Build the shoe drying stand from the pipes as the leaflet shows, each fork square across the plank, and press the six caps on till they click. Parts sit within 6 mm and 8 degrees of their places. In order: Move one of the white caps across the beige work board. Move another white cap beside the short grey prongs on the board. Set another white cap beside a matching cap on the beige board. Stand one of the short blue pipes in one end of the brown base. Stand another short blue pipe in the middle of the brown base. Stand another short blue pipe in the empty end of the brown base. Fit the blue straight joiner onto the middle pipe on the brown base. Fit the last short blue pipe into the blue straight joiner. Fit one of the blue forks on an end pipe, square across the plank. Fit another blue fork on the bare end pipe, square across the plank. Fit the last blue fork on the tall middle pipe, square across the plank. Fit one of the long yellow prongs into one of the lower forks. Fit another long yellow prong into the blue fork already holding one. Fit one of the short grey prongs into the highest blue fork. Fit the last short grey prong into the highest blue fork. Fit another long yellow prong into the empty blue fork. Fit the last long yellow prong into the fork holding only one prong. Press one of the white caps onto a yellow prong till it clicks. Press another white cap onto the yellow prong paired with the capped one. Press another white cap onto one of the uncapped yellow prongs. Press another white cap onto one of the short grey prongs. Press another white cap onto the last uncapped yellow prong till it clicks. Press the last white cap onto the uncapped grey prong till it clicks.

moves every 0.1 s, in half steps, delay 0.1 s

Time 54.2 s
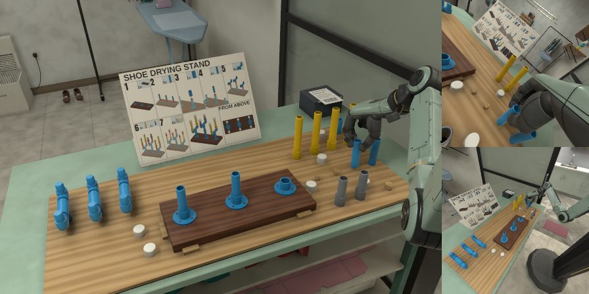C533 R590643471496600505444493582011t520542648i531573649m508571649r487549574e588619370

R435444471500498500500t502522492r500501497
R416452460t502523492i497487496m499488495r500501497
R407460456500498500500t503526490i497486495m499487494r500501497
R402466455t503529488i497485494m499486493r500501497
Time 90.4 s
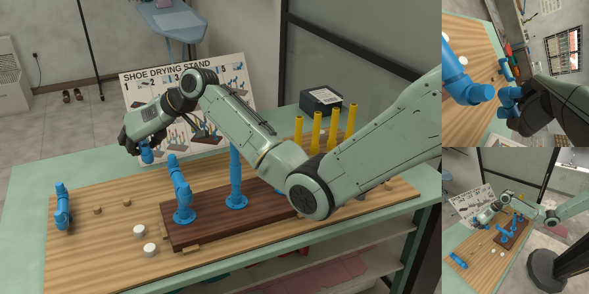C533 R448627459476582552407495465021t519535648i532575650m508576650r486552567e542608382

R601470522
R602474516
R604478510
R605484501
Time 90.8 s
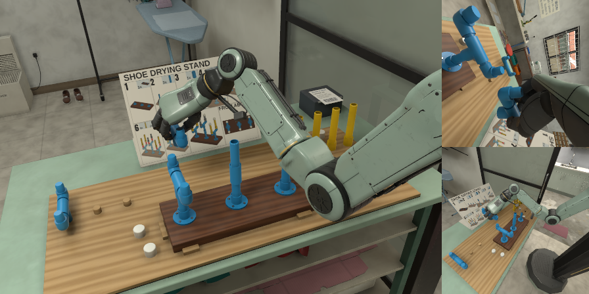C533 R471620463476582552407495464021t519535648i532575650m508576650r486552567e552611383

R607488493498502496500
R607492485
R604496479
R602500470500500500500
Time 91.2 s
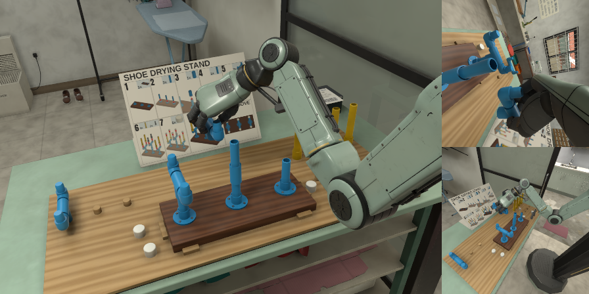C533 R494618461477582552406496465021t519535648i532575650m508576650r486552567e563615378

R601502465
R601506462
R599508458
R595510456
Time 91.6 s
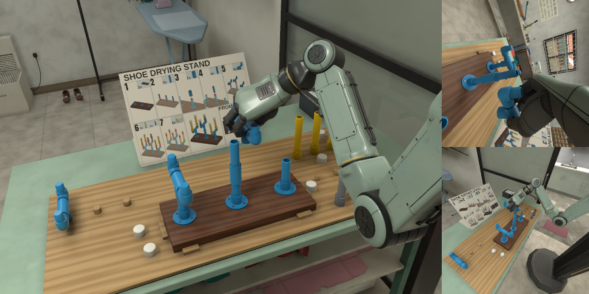C533 R516618454476582552406495465021t519535648i532575650m508576650r486552567e572620368

R591512455500500500500
R571514463
R550514473t504531489m500485494
R526510486
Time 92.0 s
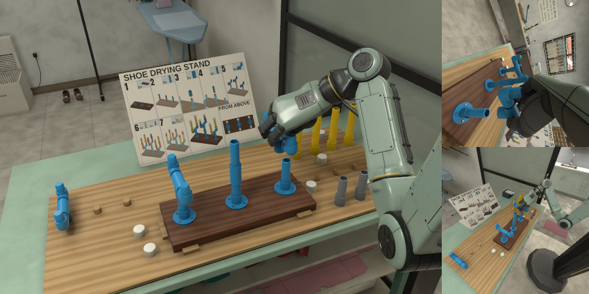C533 R534621445476581553407495465021t519535648i532575650m508576650r486552567e577622359

hold
hold
hold
hold
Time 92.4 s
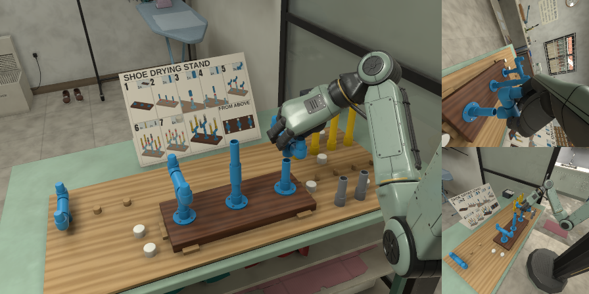C533 R536622444476582552406495465021t519535648i532575650m509576650r486552567e577622359

Rt504530489
Ri497484494
Rm498486494
hold
hold
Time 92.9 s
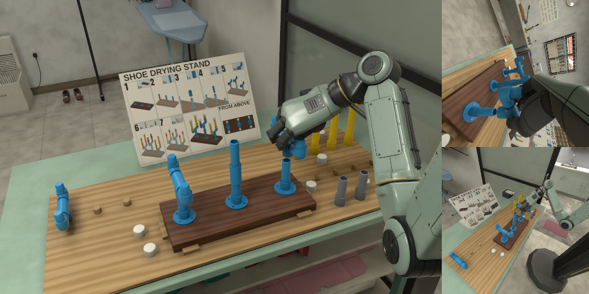C533 R536622444476582552406495465021t519535648i531576650m508576650r486552567e577622359

R500508500502502501500t505531489i497483494m500485493
R500516500501502503500
R498518499501502503500
R498516499501502503500
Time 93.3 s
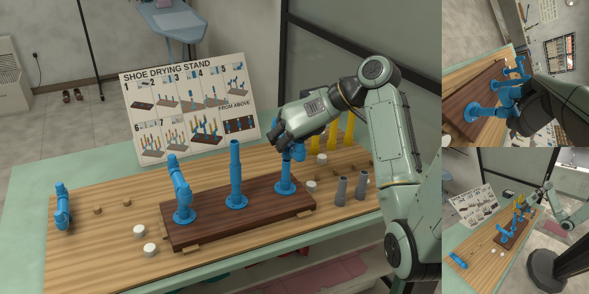C533 R535624444476581553406494466021t520535648i531576650m509576650r486552567e577623356

R500516500
R501518498
R500522500
R500526500
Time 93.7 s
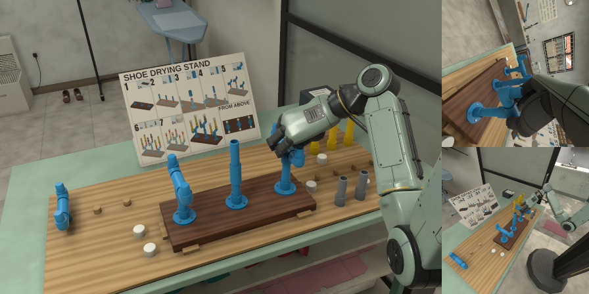C533 R535629444475581553406493467021t520535648i531576650m509576649r486552567e577623353

R501526498
R500522500
R500514500
R501508498500500500500
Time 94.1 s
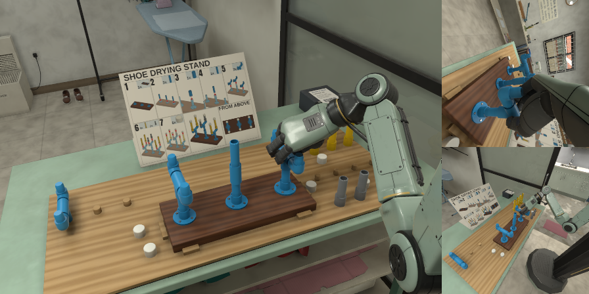C533 R535633444475581553406493466021t520535648i531575650m509576649r486552567e577624351

Rt504533488i497482494
hold
Rt503525492i498486496m499488496
R500506500t501509498i499495499m500496499
Rt500499500i500501500m501500500
R500504500m500501500
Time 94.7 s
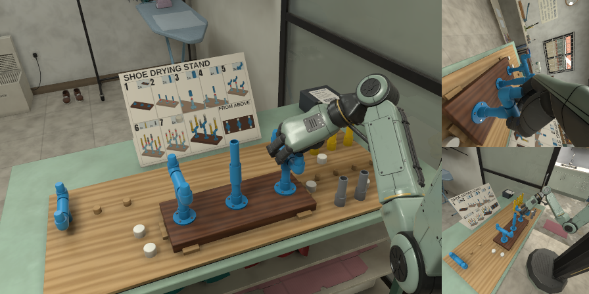C533 R535633444475581554406493466023t519534649i531576650m509577650r486552567e577624351

R500502500i500501500
R500498500t501500500i500501500m500501500
R500490500t501498500i500503500m500503500
R500472500t500494499i500508499m500507499r500498503
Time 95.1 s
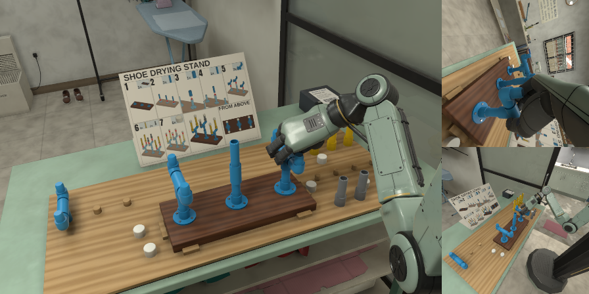C533 R535633444475581553406493466027t520532649i531578650m509579650r486552567e577624351

R494454501t500491500i500509500m499509500r501497507
R477436509t500493500r501497508
R453426516499500502500t500497500r500499507
R428438524498498503500r500499505
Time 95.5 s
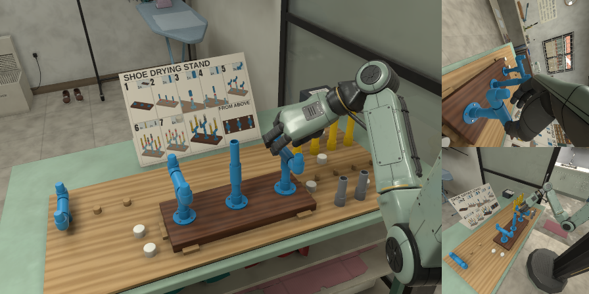C533 R532621445475581554406493467044t520524648i531587650m508587650r487549575e576622360

R408458525
R399472524499498502500r500500502
R394480520499498504500
R393490515
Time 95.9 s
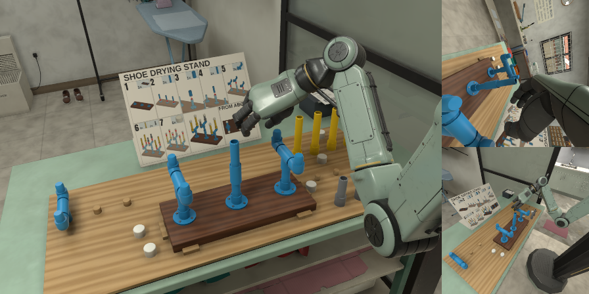C533 R512612450474581552406492466044t520524648i531587650m508588650r487548579e569619371

R392498509499498504500
R393504505
R392508502499498504500
R391512496501496506500
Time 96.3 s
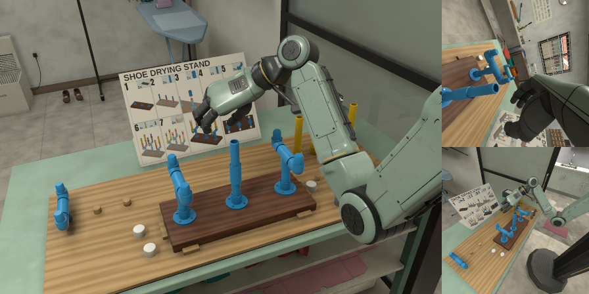C533 R488612452472582551407490465044t520524648i531587650m508588650r486549580e559616376

R394518493
R393520490501498503500
R394522489501498503500
R396522485501498503500
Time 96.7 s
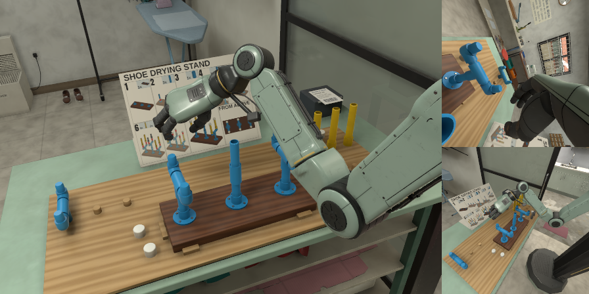C533 R464615450470581550408488463044t520524648i531587650m508588650r486549580e549613377

R398526484501496503500
R396526483499496504500
R397528481
R398530479501498503500
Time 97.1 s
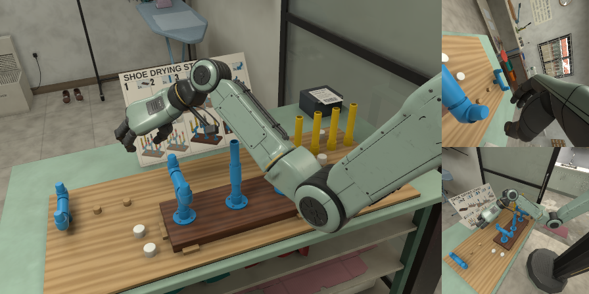C533 R441621446468581548409487462044t520524648i531587650m508588650r486549580e539609377

R399530478501498503500
R399530475499498504500
R399530475
R401530474502496504500
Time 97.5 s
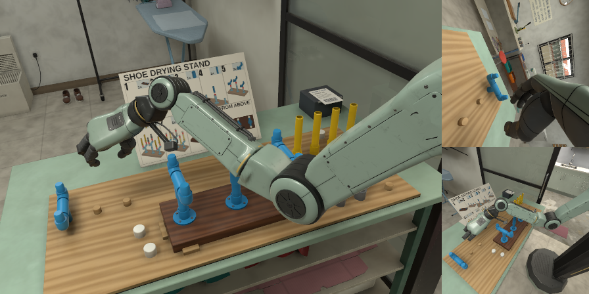C533 R418627441467581547409485461044t520524648i531587650m508588650r486549580e527602378

R404532471502496504500
R411534471
R417536473499498504500
R435538478
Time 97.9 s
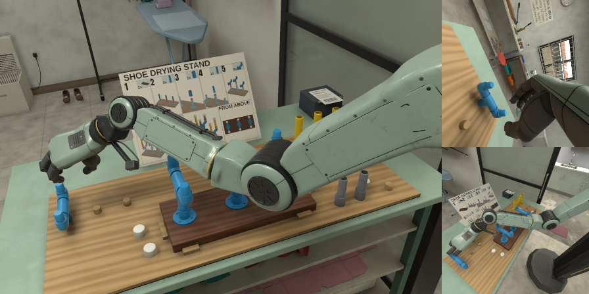C533 R397634435465581547410484459044t520524648i531587650m508588650r486549580e514592378

R460540485501498503500
R481530492
hold
hold
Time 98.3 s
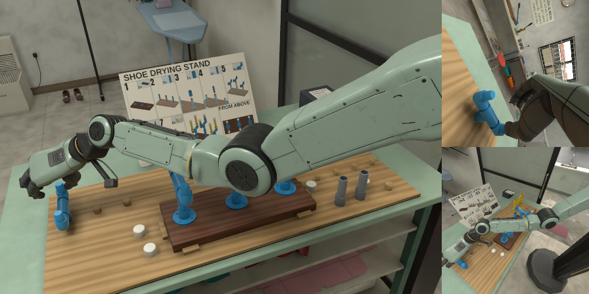C533 R389640432463580547411483458044t520524648i531587650m508588650r486549580e510587378

hold
R502502501
hold
hold
